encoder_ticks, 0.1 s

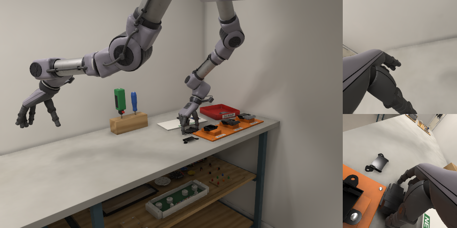R joints -24 38 64 102 -46 -103, 152 -469 814, -4 3 -100, 71 70 -1, 54, tips 15 -1 125, 25 93 126, 5 44 74, -11 40 66, -27 38 59. L joints 29 -15 55 160 49 -169, 623 5 996, 0 0 -100, -100 0 0, 96, tips 15 12 123, 26 -105 124, 5 -106 125, -16 -106 122, -40 -102 103. Torso joints 788. Base. Camera -12 842 1298, 18 -94 -29, -98 -18 -3
1772,2480,2772,3210,1522,881,54,15,-1,125,25,93,126,5,44,74,-11,40,66,-27,38,59,2378,1877,2675,3868,2601,130,96,15,12,123,26,-105,124,5,-106,125,-16,-106,122,-40,-102,103,788,0,0,2048

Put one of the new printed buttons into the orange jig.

1772,2481,2770,3212,1521,879,54,15,1,125,25,93,126,5,44,73,-11,41,66,-27,38,59,2378,1877,2675,3868,2601,130,96,15,12,123,26,-105,124,5,-106,125,-16,-106,122,-40,-102,103,788,0,0,2048
